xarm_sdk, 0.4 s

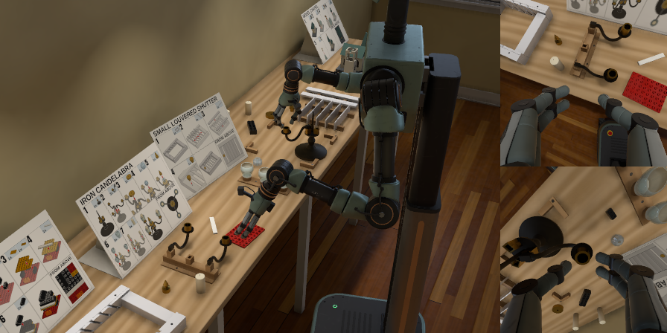R 425 -395 186, 9 -4 -99, 77 63 4, 35, tips 0 -26 145, 12 25 146, -12 26 146. L 448 326 189, 46 10 -88, 3 -99 -10, 42, tips 0 30 146, 12 -29 147, -12 -29 147. Base. Camera 109 1861 1424, 17 -82 -54, -98 -20 0
right.set_servo_cartesian([424.6, -395.1, 185.7, 177.6, 5.2, 129.2])
right.set_gripper_position(235)
right.move_thumb(0.0, -26.3, 145.5)
right.move_index(11.5, 25.4, 146.4)
right.move_middle(-11.5, 25.7, 146.5)
left.set_servo_cartesian([448.4, 325.9, 188.6, -173.5, -27.7, -1.5])
left.set_gripper_position(280)
left.move_thumb(0.0, 30.0, 145.6)
left.move_index(11.5, -28.6, 146.7)
left.move_middle(-11.5, -28.6, 146.7)
base.move(0.0, 0.0, 0.0)

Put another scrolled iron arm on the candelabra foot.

right.set_servo_cartesian([481.6, -358.4, 192.7, 170.9, 14.9, 130.2])
right.set_gripper_position(233)
right.move_thumb(0.0, -25.9, 145.6)
right.move_index(11.5, 26.1, 146.6)
right.move_middle(-11.5, 26.0, 146.6)
left.set_servo_cartesian([447.7, 325.9, 188.9, -173.4, -27.7, -1.5])
left.set_gripper_position(283)
left.move_thumb(0.0, 30.2, 145.9)
left.move_index(11.5, -29.0, 146.8)
left.move_middle(-11.5, -29.0, 146.8)
